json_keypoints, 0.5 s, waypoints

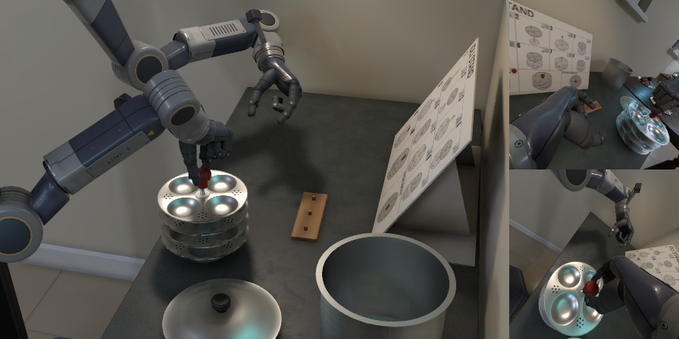R 397 48 170, 0 0 -100, 15 99 0, 14, tips 15 28 124, 16 68 125, 6 45 63, -10 42 56, -22 42 51. L 471 285 162, -27 -82 -50, -95 31 0, 33, tips 15 -14 124, 15 -80 125, 7 -44 74, -10 -40 66, -21 -39 60. Base. Camera 719 -976 884, -18 81 -55, 98 20 -3
{"right": {"points": [397.0, 48.3, 289.8, 394.2, 31.6, 169.7, 399.1, 65.2, 169.8], "thumb": [15.4, 27.6, 124.1], "index": [16.0, 67.8, 124.9], "middle": [6.0, 45.2, 62.8], "ring": [-10.0, 42.1, 56.0], "little": [-21.8, 41.6, 50.6]}, "left": {"points": [503.3, 384.0, 222.5, 445.6, 293.5, 162.4, 496.4, 277.0, 162.3], "thumb": [15.4, -13.6, 124.5], "index": [15.2, -80.1, 125.2], "middle": [6.7, -43.9, 74.3], "ring": [-9.7, -39.9, 66.1], "little": [-21.2, -39.1, 59.8]}, "base": [0.0, 0.0, 0.000]}

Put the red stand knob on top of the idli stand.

{"right": {"points": [396.2, 48.1, 278.3, 394.4, 38.2, 158.3, 397.3, 58.1, 158.3], "thumb": [18.1, 41.0, 120.1], "index": [17.5, 54.5, 121.2], "middle": [6.1, 44.4, 62.4], "ring": [-10.1, 42.7, 56.0], "little": [-21.1, 40.8, 51.2]}, "left": {"points": [503.2, 383.6, 223.0, 446.0, 293.1, 162.6, 496.3, 276.8, 162.6], "thumb": [15.8, -13.8, 124.5], "middle": [6.7, -43.9, 74.4], "ring": [-9.8, -39.9, 65.6], "little": [-21.0, -39.1, 59.8]}, "base": [0.1, -0.3, 0.000]}
